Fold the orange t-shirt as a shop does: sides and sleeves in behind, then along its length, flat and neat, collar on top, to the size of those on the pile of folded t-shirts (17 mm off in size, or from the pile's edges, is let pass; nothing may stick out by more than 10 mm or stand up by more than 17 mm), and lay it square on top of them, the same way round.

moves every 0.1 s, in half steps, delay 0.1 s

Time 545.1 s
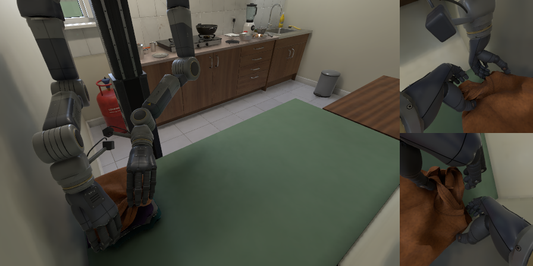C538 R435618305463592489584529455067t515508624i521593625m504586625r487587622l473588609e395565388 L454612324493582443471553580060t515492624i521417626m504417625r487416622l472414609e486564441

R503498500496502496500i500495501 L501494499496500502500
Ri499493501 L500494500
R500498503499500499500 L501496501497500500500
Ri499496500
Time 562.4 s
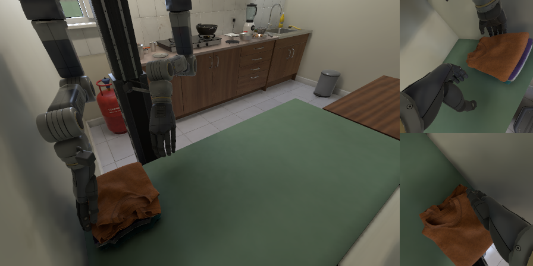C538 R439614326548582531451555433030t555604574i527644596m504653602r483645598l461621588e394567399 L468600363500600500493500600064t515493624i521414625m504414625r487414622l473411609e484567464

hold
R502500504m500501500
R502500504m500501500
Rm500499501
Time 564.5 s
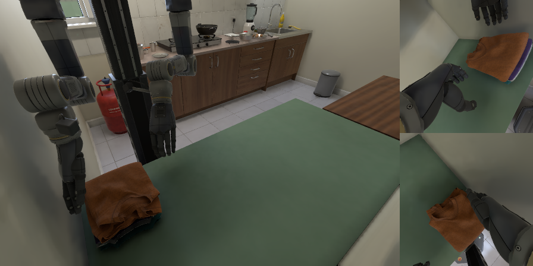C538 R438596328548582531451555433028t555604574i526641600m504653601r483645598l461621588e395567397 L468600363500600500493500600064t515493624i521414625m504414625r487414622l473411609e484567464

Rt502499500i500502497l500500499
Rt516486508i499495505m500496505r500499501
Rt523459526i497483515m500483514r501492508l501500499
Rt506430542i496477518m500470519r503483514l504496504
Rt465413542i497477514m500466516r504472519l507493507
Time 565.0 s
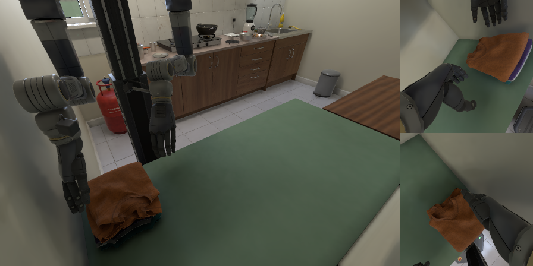C538 R437596328548582532451555433036t571589584i525633609m504647608r483642600l461619590e395567397 L468600363500600500493500600064t515493624i521414625m504414625r487414622l473411609e484567464

Rt444424524i498482509m500474509r504471515l508491508
Rt455454506m500483504l506494505
Rt478478497r501491503l504494504
Rt492492498l502496503
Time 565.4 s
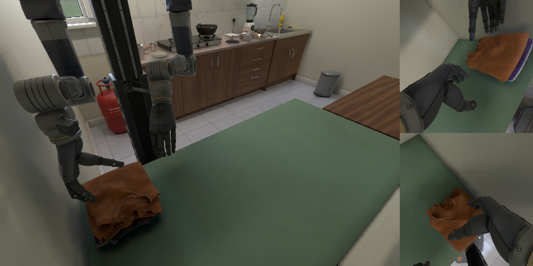C538 R438596328548582532451555433096t527496625i521607623m504610625r488609620l470608599e395567397 L468600363500600500493500600064t515493624i521414625m504414625r487414622l473411609e484567464

Rt493497499
hold
hold
R499500501497498500500t499501500i500499500m500499500r500499500
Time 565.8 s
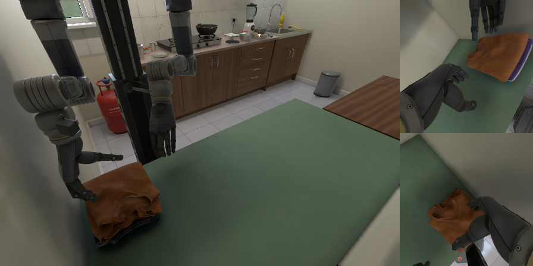C538 R437596328548582532451555433096t516488623i521606624m504606625r488607621l472604602e395567397 L468600363500600500493500600064t515493624i521414625m504414625r487414622l473411609e484567464

R497500503495494503500t500503501i500496501m500496500r500497500l500498501
R496500504490488505500t500508502i500494502r500497500
R495500503488484505500t500505501i500495501m500496500r500496500l500498501
R493502505485482505500t500504501i500496501m499500500r500496500l500497502
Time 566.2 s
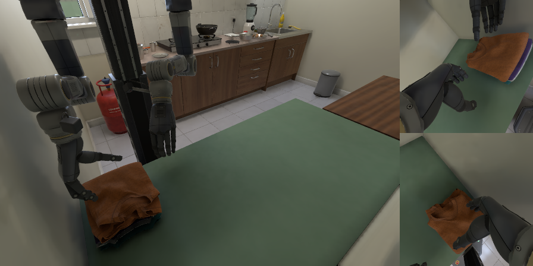C538 R437597328545584530453551428096t515491624i521602625m504603625r488604621l472602603e394567399 L468600363500600500493500600064t515493624i521414625m504414625r487414622l473411609e484567464

R491502508483478507500t500510502i500494501m500497501r500493500l500495503
R489502509482476505500t500503500i500497500m500495500l500498501
R489502509482476505500t500501499i500497499m500492500r500494500l500497502
R488504511481478507500t500498498i500498499m500496499r500496500l500496502
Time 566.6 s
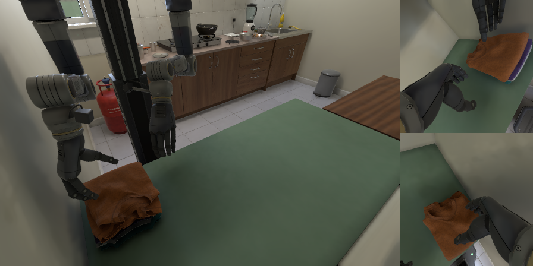C538 R435598329537589526464540416082t515500626i521596626m504600626r488597621l472598606e392567404 L468600363500600500493500600064t515493624i521414625m504414625r487414622l473411609e484567464

R488504513481478507500t500501499i500497500m500495500r500494500l500496502
R488504513482476508500t500504500i500495500m500495500
R487504515483476507500t500506500i500495500m500495500r500494500l500496502
R487504515482478505500t500506500i500496500m500495500r500495500l500496502
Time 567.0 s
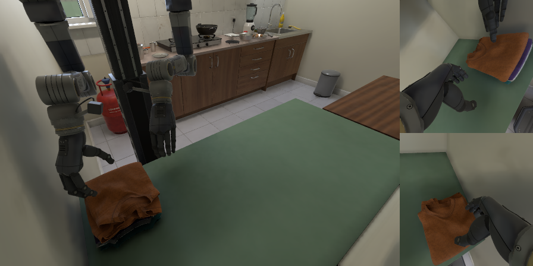C538 R432599331527594519478525406077t515500624i521592626m504592625r488591621l472594608e389567413 L468600363500600500493500600064t515493624i521414625m504414625r487414622l473411609e484567464

R485506516481478507500t500505500i500495500m500495500r500495500l500496501
R484508518481476507500t500505500i500495500m500495500r499495500l500494501
R484508518482476505500t500505500i500495500m500495500r499495500l500493500
R484508518482478505500t500505500i500495500m500495500r500495500l500495499
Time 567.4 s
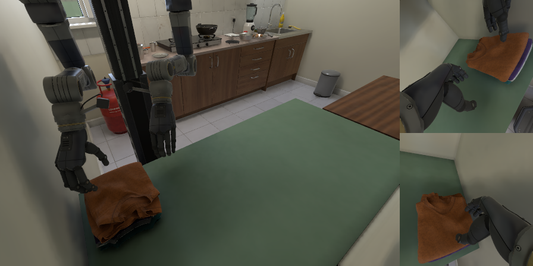C538 R428600333520598510495511401064t515507624i521585625m504586625r488584621l473585610e385565423 L468600363500600500493500600064t515493624i521414625m504414625r487414622l473411609e484567464

R484508518483478507500t500508500i500495500m500495500r500495500l500495498
R483508519482478508500t500505500i500495500m500495500r500495500l500499499
R483510519481476507500t500504500i500495500m500495500r500496500l500498500
R481512521482476505500t499504500i500495500m500495500
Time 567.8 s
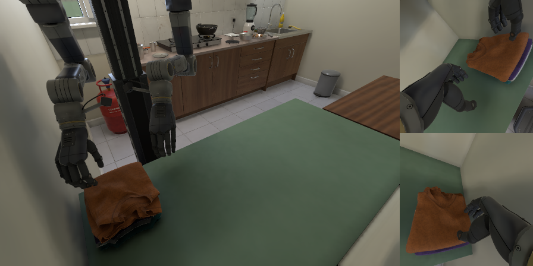C538 R425602337513599499512498401050t516515624i521579625m504580625r487578621l473579609e380561433 L468600363500600500493500600064t515493624i521414625m504414625r487414622l473411609e484567464

R481510521482476505500
R482510524482478505500t500509499i500495499
R479512524481478507500t500502500i500499500
R480512522482480508500i500501500
